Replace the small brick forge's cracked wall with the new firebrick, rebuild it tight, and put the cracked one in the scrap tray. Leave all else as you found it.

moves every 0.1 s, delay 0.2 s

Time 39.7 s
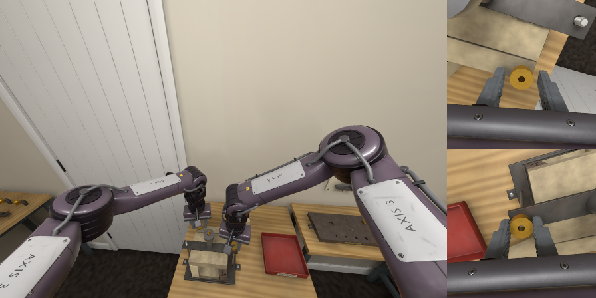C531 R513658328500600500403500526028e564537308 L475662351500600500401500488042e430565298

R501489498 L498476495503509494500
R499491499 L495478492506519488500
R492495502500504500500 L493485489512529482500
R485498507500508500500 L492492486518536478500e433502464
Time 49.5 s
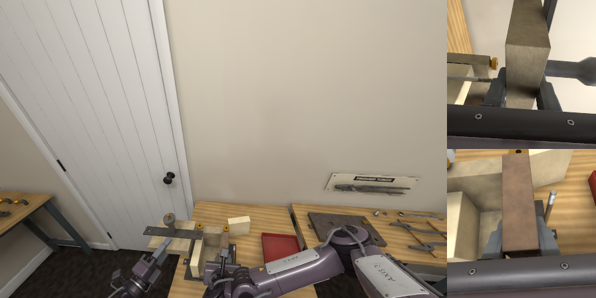C531 R502661323507565576600500491032e583597294 L452646328543500590500400500032e380590240

R508452508502493500500
R514466519504487501500
R523482529505481500500
R531495532505476499500
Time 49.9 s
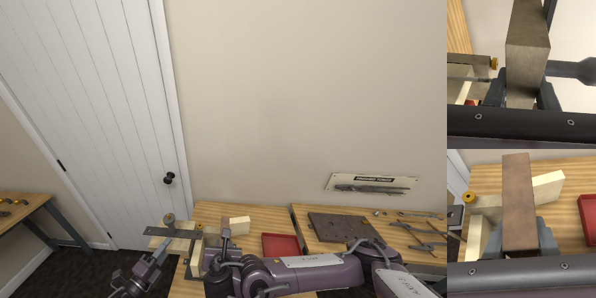C531 R504638324504564576600500496032e592600288 L452646328543500590500400500032e380590240

R537505528502474498500e554440478
R541509522500474498500
R543515513499474497500
R544518508499474497500
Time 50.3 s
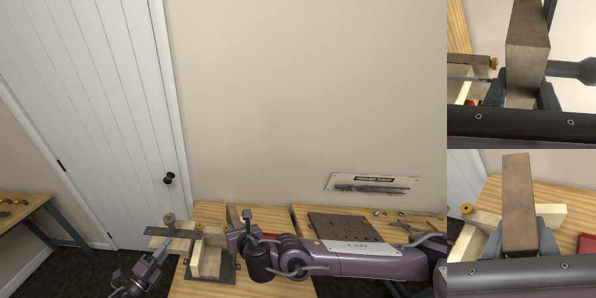C531 R515634337478561576596498529032e614580280 L452646328543500590500400500032e380590240

R546523503497473497500
R548526501497474497500
R550529500497474498500
R550531499497474498500
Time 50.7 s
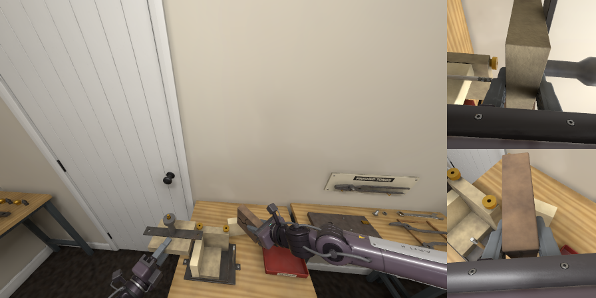C531 R534643342452565560576495565032e627567263 L452646328543500590500400500032e380590241

R550530498498475500500
R549530497499476501500
R547531495499476502500
R543529495499478503500
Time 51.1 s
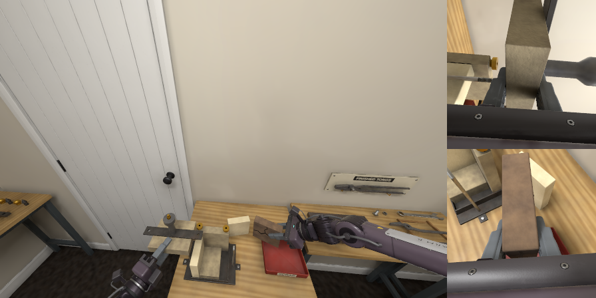C531 R555656342435568534545498589032e628566260 L452646328543500590500400500032e379590240

R533521497500483503500
R522513497500489503500
R510505498500494501500
R503500498
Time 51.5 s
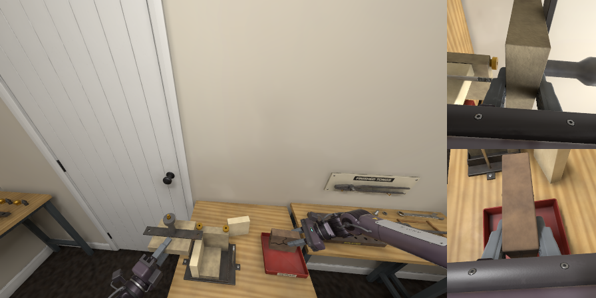C531 R574669340425565511514500599032e622571270 L452646328543500590500400500032e379590240

hold
hold
hold
R499498499500500501500
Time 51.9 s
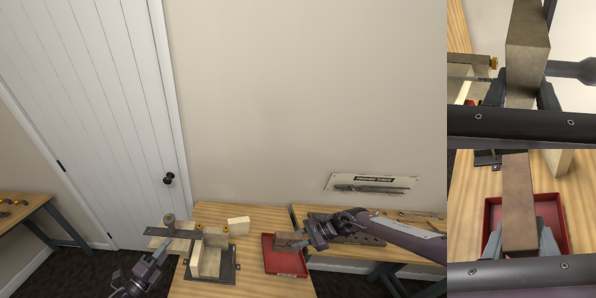C531 R577671340424565506509500600032e620572273 L452646328543500590500400500032e379590240

R499504499
R499513498
R500521498
R499525499
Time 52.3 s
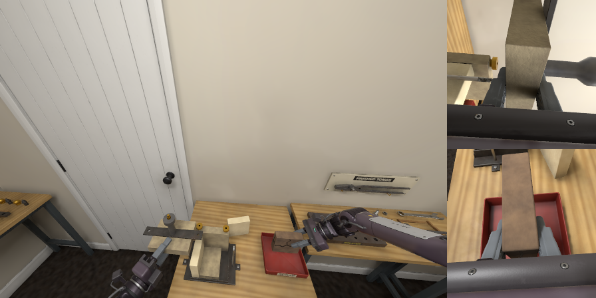C531 R577672340424565506509500600032e620573274 L452646328543500590500400500032e379590240

R500522498501501500500
R500514498
R500506498500500500524
R499501498
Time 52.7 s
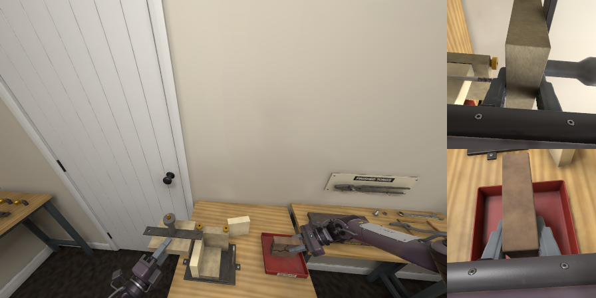C531 R577682340424564507509500600032e616580277 L452646328543500590500400500032e379590240

hold
hold
hold
hold
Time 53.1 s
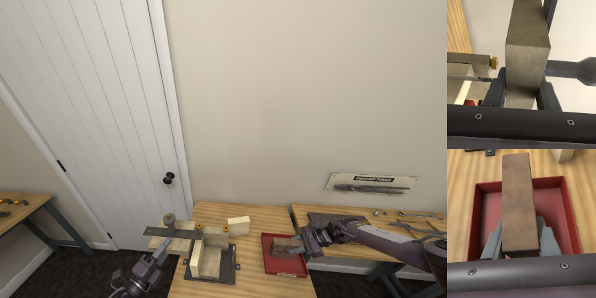C531 R577684340424564507509500600040e615581278 L452646328543500590500400500032e379590240

R502494498
R506485498
R511472498
R514460497
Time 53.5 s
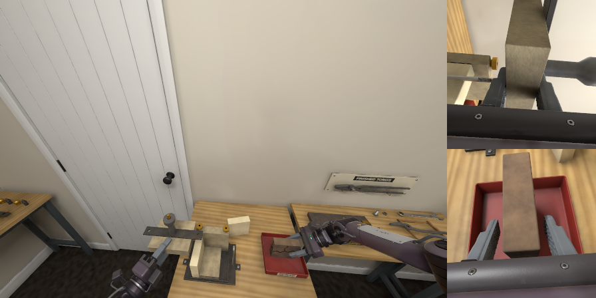C531 R577684340424564507509500600056e615581277 L452646328543500590500400500032e379590240

R509456501501499500500
R495461508502498500500
R478468518503497501500
R463475525503496501500
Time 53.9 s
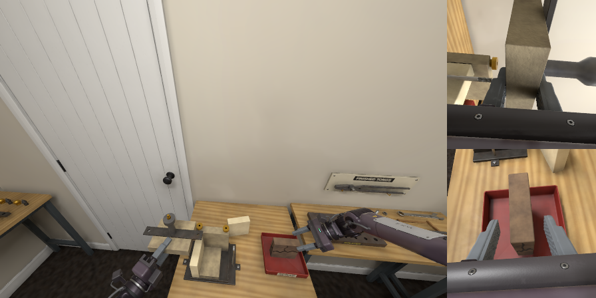C531 R582669340424565507509500600056e621571273 L452646328543500590500400500032e379590240

R453485529505494500500
R450496528506493500500
R449503527506493500500
R449507526506494500500
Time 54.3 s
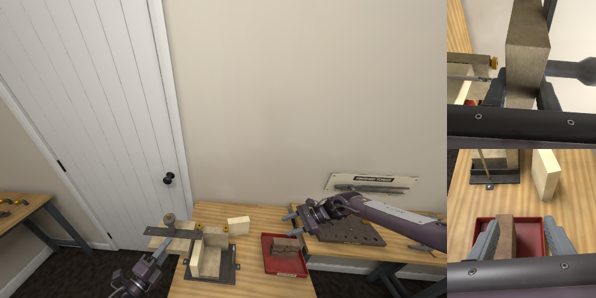C531 R568658351423564506503494600056e618569279 L452646328543500590500400500032e379591240

R450508525507494500500
R452508524507494501500
R460507520505495501500
R472505513504496500500
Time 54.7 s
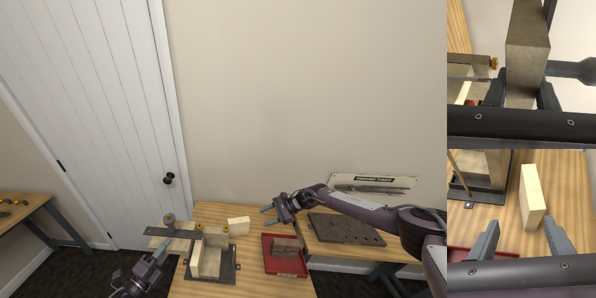C531 R546661363423563503492485599056e605574291 L452646328543500590500400500032e380590240

R484502507503498500500
hold
R501499498
hold
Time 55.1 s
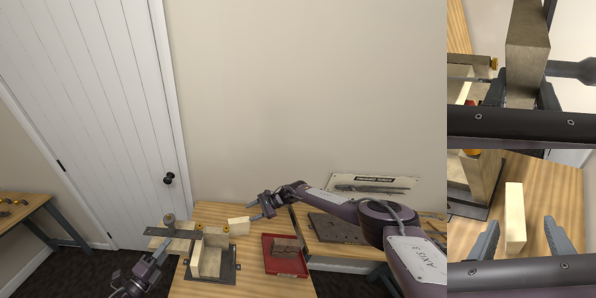C531 R533664370422563502486479597056e594577298 L452646327543500590500400500032e380590240

hold
hold
R497507498
R495515497
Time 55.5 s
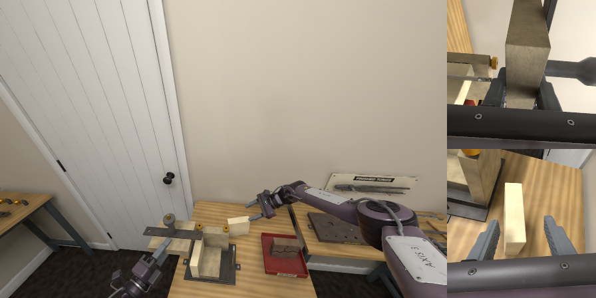C531 R532664370422562503486479597056e593577298 L452646328543500590500400500032e379590240

R492522496500499500500
R491526497
R490527497
R491526496
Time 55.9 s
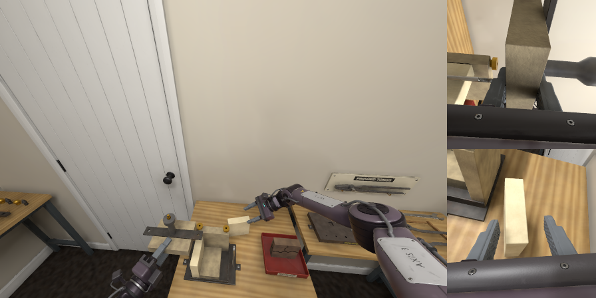C531 R530670370422562502486479597056e589581299 L452646328543500590500400500032e380590240

R492522496
R494515496500501499460
R499506494500501499460
R502499490501500500460
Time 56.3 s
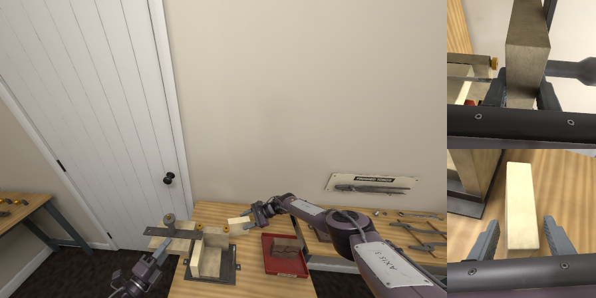C531 R526682369422562502485479597056e579590300 L452646328543500590500400500032e380590240

R503495488501500500465e517492498
R503494487500500500500e516491498
R502495491e508496499
hold
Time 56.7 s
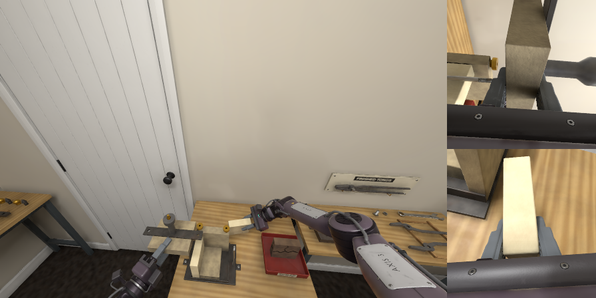C531 R526684366423563502486479597032e583589299 L452646328543500590500400500032e380590240

hold
hold
hold
hold
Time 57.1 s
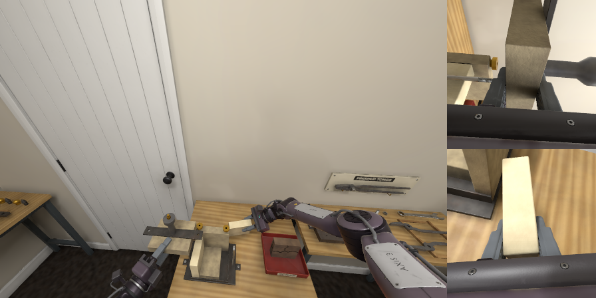C531 R526683364423563502486480597032e586587298 L452646328543500590500400500032e380590240

R501487497
R500476497500502501500
R498465498500509500500
R496460495499517500500
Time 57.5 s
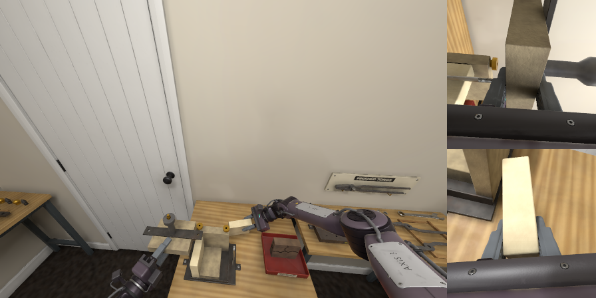C531 R526679364423563502486479597032e588585298 L452646327543500590500400500032e380590240

R494457494499522501500
R492460491499524501500
R490461489500525502500
R490462488500525503500
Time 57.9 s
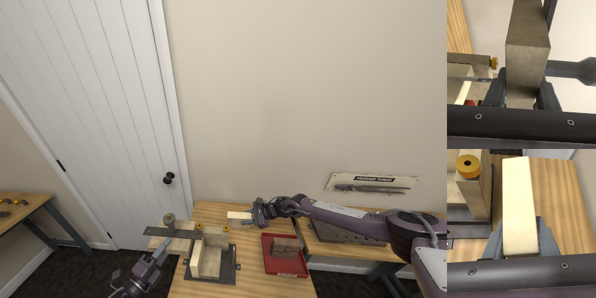C531 R524663363427564523513480597032e604577291 L452646327543500590500400500032e379590240

R489463485501525504500
R489464482502525504500
R488467477502524503500
R487469474502524503500e501499498
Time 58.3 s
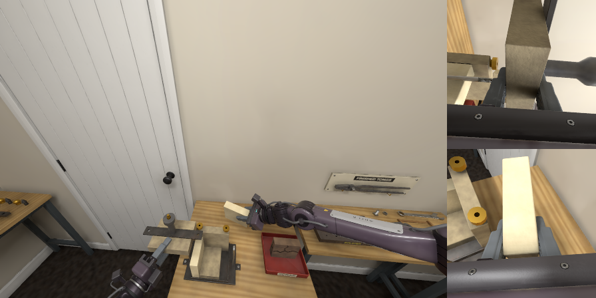C531 R520648358439562550550481585032e616574280 L452646328543500590500400500032e379590240

R486473470502525502500
R485477468501525502500
R485483467500524503500
R485487468498524504500
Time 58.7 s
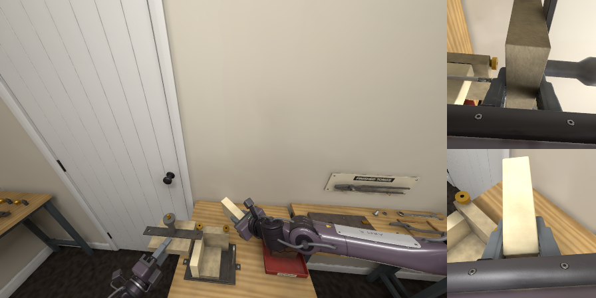C531 R514635347460559571578481559032e617574278 L452646328543500590500400500032e380590240

R486492468497524506500
R486495470497524507500
R487500472495524507500
R487506473495523506500
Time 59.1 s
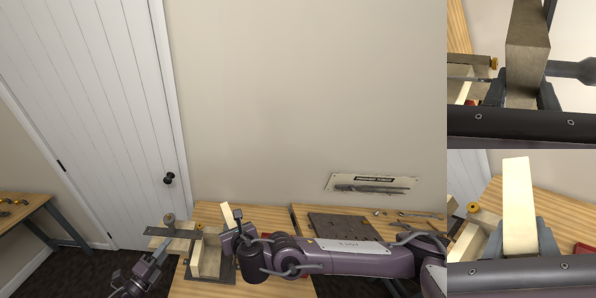C531 R508631333484559579596489527032e608585284 L452646328543500590500400500032e380590240

R489519477496520505500
R492532484498515504500
R497546492499508502500
R500553498500502501500
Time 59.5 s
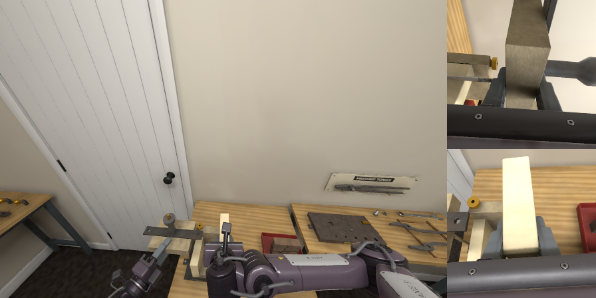C531 R503637324504564577600499495032e592600287 L452646328543500590500400500032e380590241

R502554500
R502550500
R502538499
R501524499
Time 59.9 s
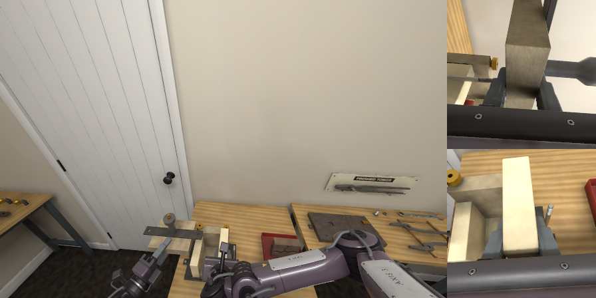C531 R502660323507564576600500491032e584598293 L452646328543500590500400500032e380590240

R501511498
hold
hold
hold
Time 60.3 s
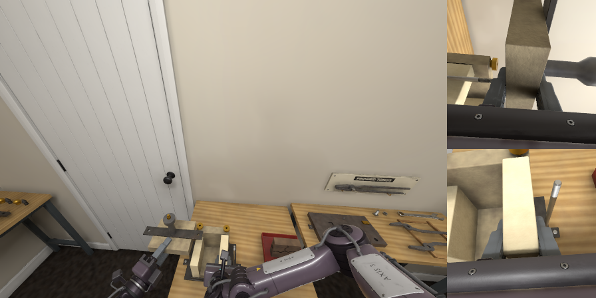C531 R502670323507565576600500491032e580597296 L452646328543500590500400500032e380590240

hold
hold
R503504502
R505509506501500499500
R504511506
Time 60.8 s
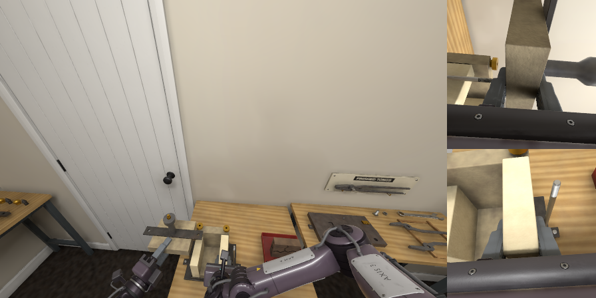C531 R502669323507565576600500491032e580597296 L452646328543500590500400500032e380590240

R502510504501499500500
R500508502
R499506502501500500500
R499508501
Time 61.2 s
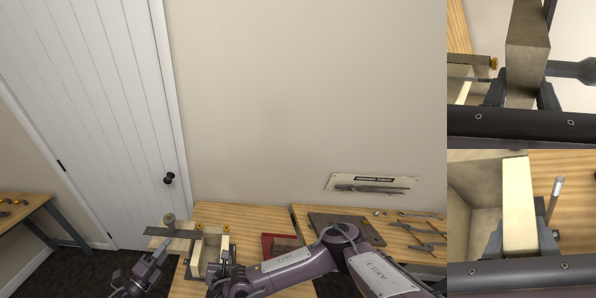C531 R503675326507564576600500491032e578596297 L452646328543500590500400500032e380590240

R501509501
R502508500
R502507500
R502506499
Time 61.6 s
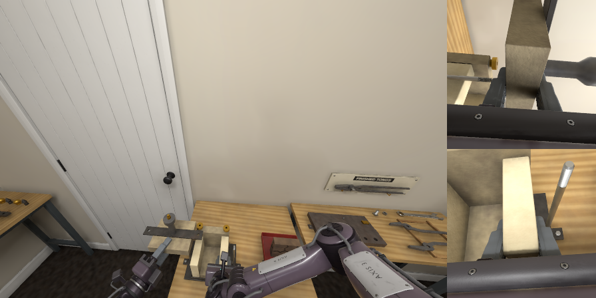C531 R503679327507564576600499491032e575597298 L452646328543500590500400500032e380590241

R502504499
R502502499
hold
hold
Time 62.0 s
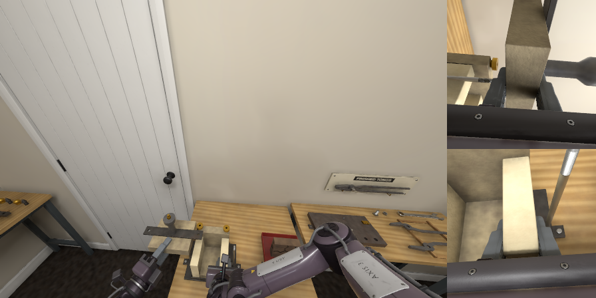C531 R503682327507564576600499492032e574597297 L452646328543500590500400500032e380590240

hold
R502500499500500500520
hold
hold
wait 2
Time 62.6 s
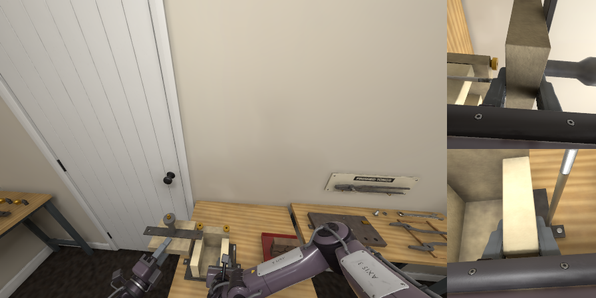C531 R503682327507564576600500491032e574597298 L452646328543500590500400500032e380590241

hold
R500498497
R500492491
R500485483
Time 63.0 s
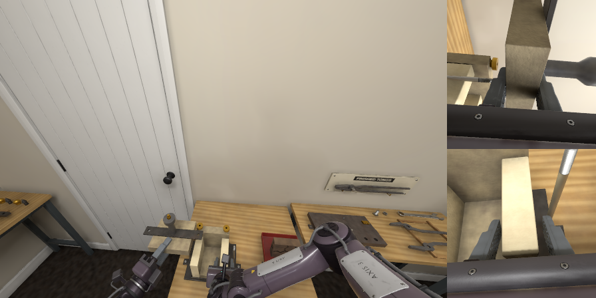C531 R503682327507564576600500491052e574597297 L452646328543500590500400500032e380590240

R500478474500500501500
R499472468498499503500
R500473476493497511500
R502478489488494519500 L503497499
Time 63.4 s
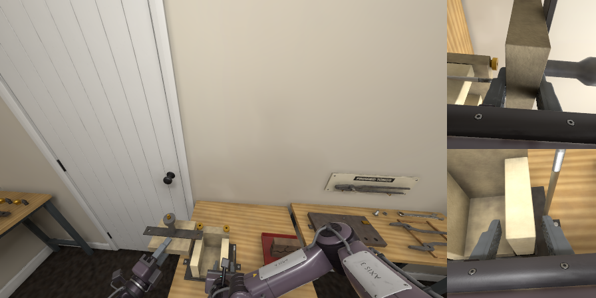C531 R503677320506565576600500492052e576597297 L452646328543500590500400500032e380590240

R505479498486489522500e555468490 L512497498
R509479501488483520492e559462483 L523497497
R515477503496474514500e558458475 L536496495
R521474505506466507500e554461465 L544496494
